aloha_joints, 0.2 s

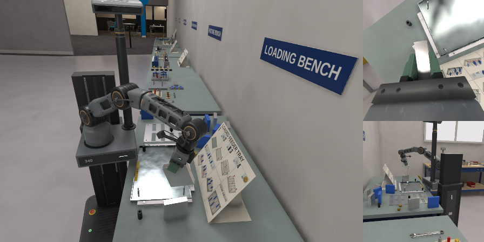R joints -39 51 51 -9 98 -23, 496 317 260, -18 -33 -93, -89 46 0, 25. Torso joints 589. Base. Camera 1070 162 779, -84 26 -47, 28 96 4
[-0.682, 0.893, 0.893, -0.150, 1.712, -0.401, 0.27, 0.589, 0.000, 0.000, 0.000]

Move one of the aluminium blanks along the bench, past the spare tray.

[-0.685, 0.878, 0.910, -0.149, 1.704, -0.398, 0.00, 0.589, 0.018, 0.000, -0.004]
